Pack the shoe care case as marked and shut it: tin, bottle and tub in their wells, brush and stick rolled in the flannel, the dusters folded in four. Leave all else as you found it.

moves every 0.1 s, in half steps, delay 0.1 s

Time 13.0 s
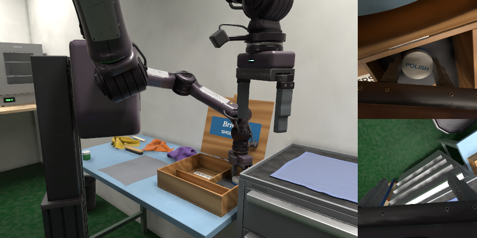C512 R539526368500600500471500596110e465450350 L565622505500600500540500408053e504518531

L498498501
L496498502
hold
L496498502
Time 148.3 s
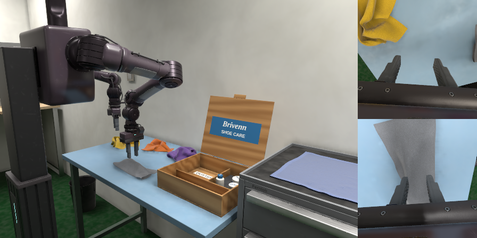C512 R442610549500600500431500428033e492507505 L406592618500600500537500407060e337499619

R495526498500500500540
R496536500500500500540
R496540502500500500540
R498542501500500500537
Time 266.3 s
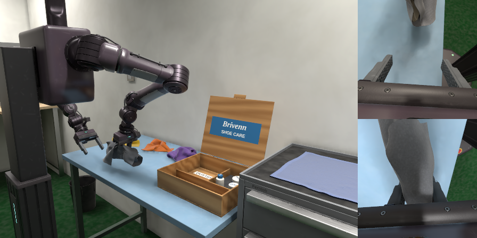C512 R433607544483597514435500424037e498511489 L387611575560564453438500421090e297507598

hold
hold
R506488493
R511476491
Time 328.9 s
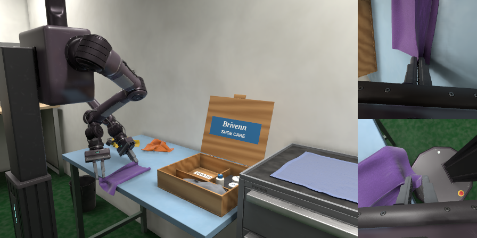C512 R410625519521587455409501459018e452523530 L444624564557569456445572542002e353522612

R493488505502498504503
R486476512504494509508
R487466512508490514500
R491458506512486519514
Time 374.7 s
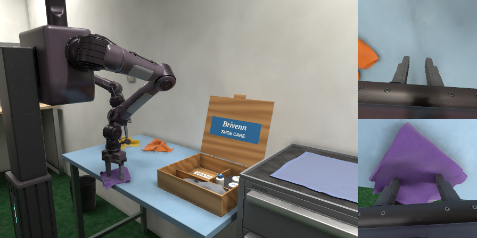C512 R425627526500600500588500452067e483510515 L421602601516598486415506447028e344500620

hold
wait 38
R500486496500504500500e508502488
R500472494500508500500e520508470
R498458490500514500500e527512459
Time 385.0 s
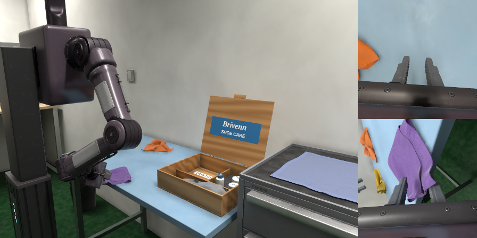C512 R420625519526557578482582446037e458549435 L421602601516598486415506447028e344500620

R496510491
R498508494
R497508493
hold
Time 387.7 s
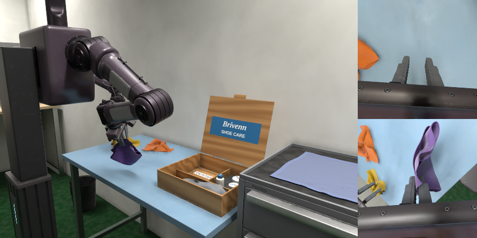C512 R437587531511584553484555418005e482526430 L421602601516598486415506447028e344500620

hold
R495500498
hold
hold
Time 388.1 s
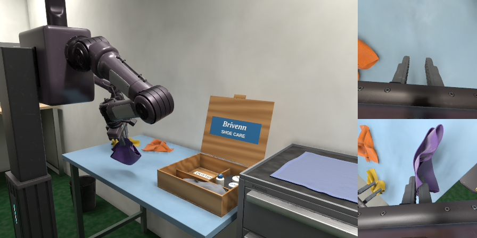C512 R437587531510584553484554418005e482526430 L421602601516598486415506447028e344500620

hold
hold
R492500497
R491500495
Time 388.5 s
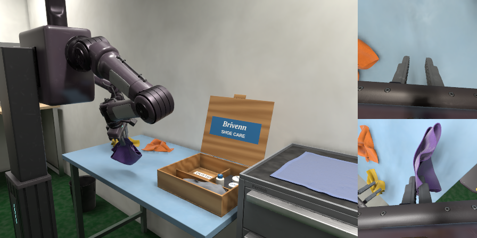C512 R437587531510584553484554418005e482526430 L421602601516598486415506447028e344500620

R494500496
hold
hold
hold
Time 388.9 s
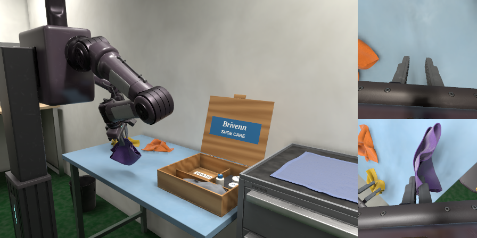C512 R436587531510584554484554418005e482526430 L421602601516598486415506447028e344500620

hold
hold
hold
hold
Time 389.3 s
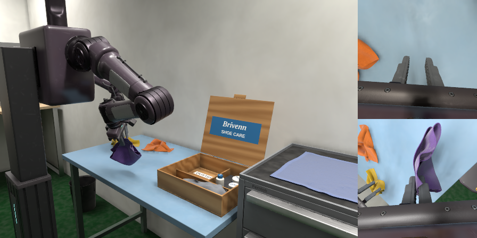C512 R436587531510584554484554418005e482526430 L421602601516598486415506447028e344500620

hold
hold
Re509494505
hold
Re513492512
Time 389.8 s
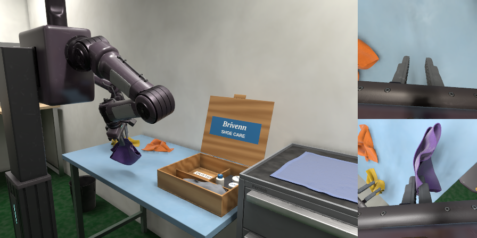C512 R436587531510584554484555418005e483526431 L421602601516598486415506447028e344500620

R496498500
R493494505500498500500e491508493
R492494507e467522472
R498496501498500501500e455524462
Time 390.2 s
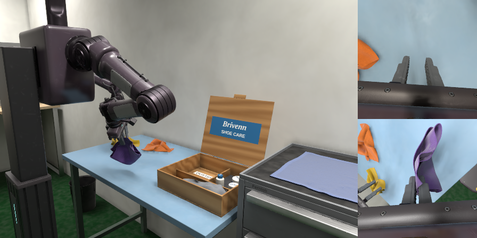C512 R436586532509584554485554417005e484525432 L421602601516598486415506447028e344500620

R506498498498500501500e463512467
R497494508501496502500e509496507
R492492512e553480545
R505498502e566458555
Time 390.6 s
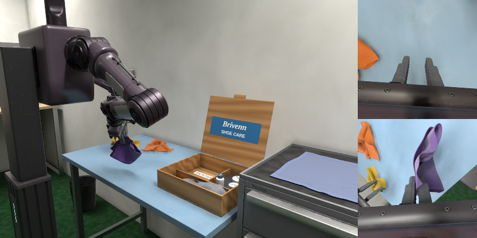C512 R436585534508584554486554417005e479528428 L421602601516598486415506447028e344500620

R519502492496500500500e559452549
R523494493493500499500e542468545
R523486497e523488536
R523484504496498500500
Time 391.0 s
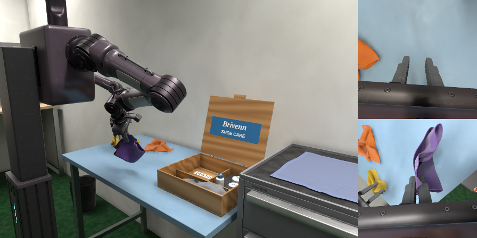C512 R441583534509585552486553416005e491519439 L421602601516598486415506447028e344500620

R530482510494496500500
R547474515492494501500
R562470516490492502500
R568472513489492500500
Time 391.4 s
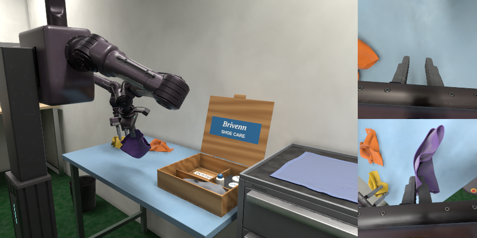C512 R449578538506587549489549413005e494518445 L421602601516598486415506447028e344500620

R569474511492492501500
R569474506496492500500
R572476501497492499500
R572478497497492499500
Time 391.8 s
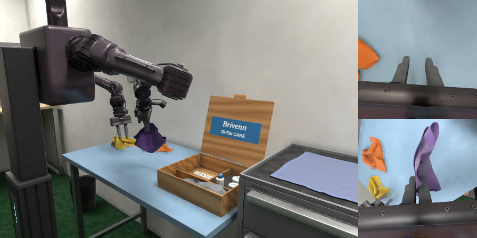C512 R465572540503590544494544410005e497511444 L421602601516598486415506447028e344500620

R573482494498492501500
R576484491498492501500
R575488487497492499500
R574492485497494499500
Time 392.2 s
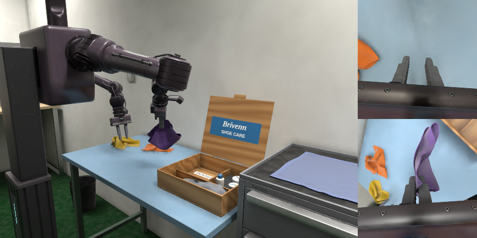C512 R483569539500590543500543410005e496504437 L421602601516598486415506447028e344500620

R573498483500496500500
R575500478
R572502475
R571504473499500498500
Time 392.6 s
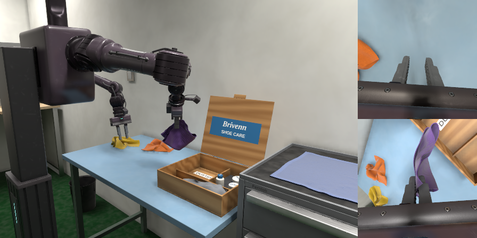C512 R502569534498591542502542409005e494499431 L421602601516598486415506447028e344500620

R570506471
R571506473
R569512474
R563526479
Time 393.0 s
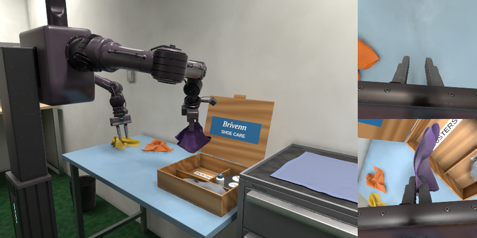C512 R518571528499591542502542409005e493498430 L421602601516598486415506447028e344500620

R549542487502500499500
R532560494504500498500
R518568497504500498500
R508564499
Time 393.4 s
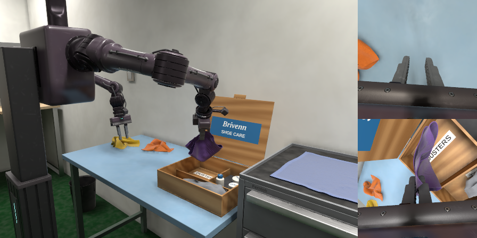C512 R527584526499590544503544410005e494502432 L421602601516598486415506447028e344500620

R502554499502500499500
R500538500
R498522501
R496510500
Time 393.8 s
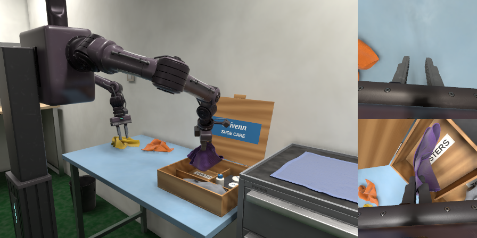C512 R528592527499589545503545411005e494505433 L421602601516598486415506447028e344500620

hold
hold
hold
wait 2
R501496502
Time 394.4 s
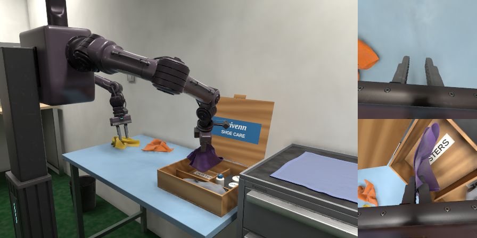C512 R528593527499589545503545411005e494506434 L421602601516598486415506447028e344500620

hold
R498496501
hold
hold
hold
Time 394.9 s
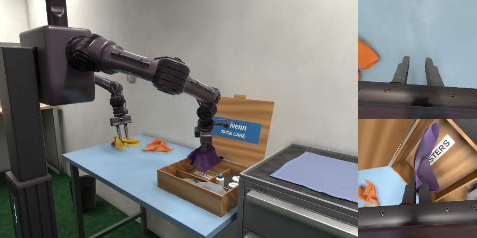C512 R528593527499589545503545411005e494506434 L421602601516598486415506447028e344500620

hold
R497506497501498502500
R495516493503496501500
R494524490
R495530487502496499500
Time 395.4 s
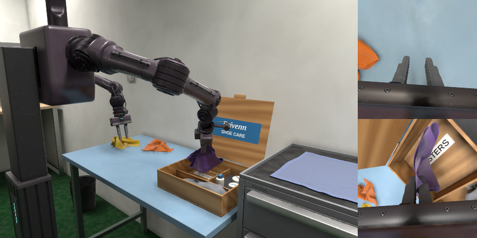C512 R528596526497589546504546411005e494507434 L421602601516598486415506447028e344500620

R495534487504494498500
R494536485504494500500
R495536483504494500500
R497536482504494498500
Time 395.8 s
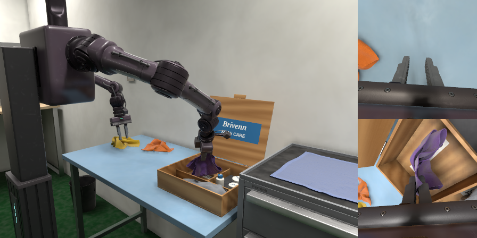C512 R527605523495588548508548413005e493509433 L421602601516598486415506447028e344500620

R497538482504494498500
R497536482504494500500
R496536480503496501500
R497536482502496499500
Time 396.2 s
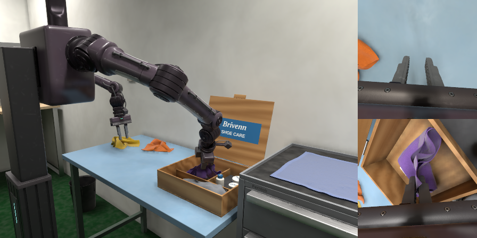C512 R527613518493586550511551414005e492511434 L421602601516598486415506447028e344500620

R495532483
R496526484502498499500
R497520488
R497514493
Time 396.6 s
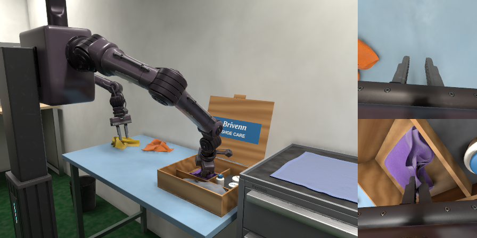C512 R527620515492586551512552415005e492513434 L421602601516598486415506447028e344500620

R496506495
hold
hold
hold
R498496494
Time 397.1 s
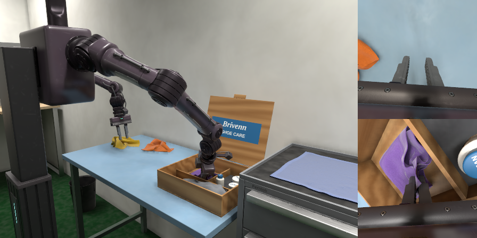C512 R527621515492586551513552415005e491514435 L421602601516598486415506447028e344500620

R496496491
R495496489
R495498487
R495498489
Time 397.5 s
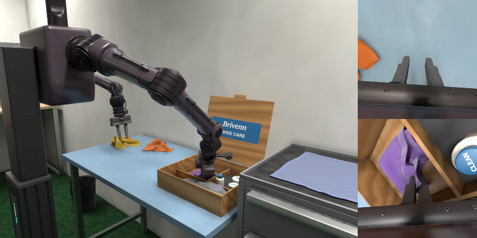C512 R526621513492586551513552415005e491513433 L421602601516598486415506447028e344500620

R495498493500500500522
R496496500
R497496503
R498494505
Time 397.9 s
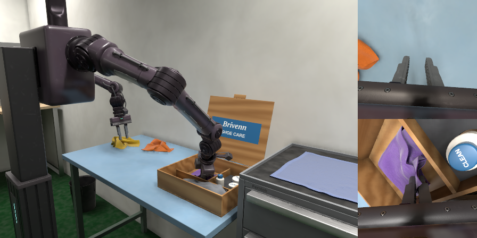C512 R526621512492586551512552415005e491513433 L421602601516598486415506447028e344500620

R497492508
R495492509
R497494508
R498496505
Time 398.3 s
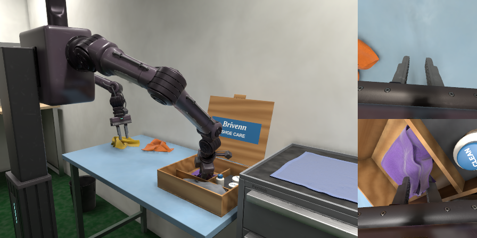C512 R526620513492586551512552415027e491513433 L421602601516598486415506447028e344500620

hold
hold
R499488492
R500478485
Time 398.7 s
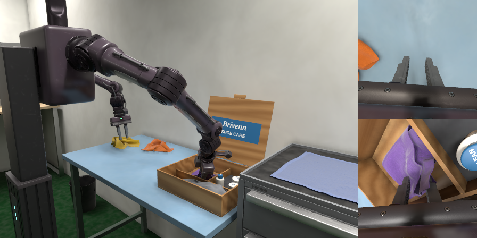C512 R526619513492586551512552415027e491512432 L421602601516598486415506447028e344500620

R500468478
R501462476
R495454478497502499500
R489448483494504500500
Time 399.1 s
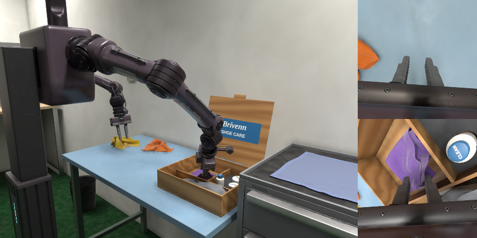C512 R526611508493586550512551415027e490505427 L421602601516598486415506447028e344500620

R488444486491506499500
R487444490490508497500
R488446492488508498500
R488446492489508500500
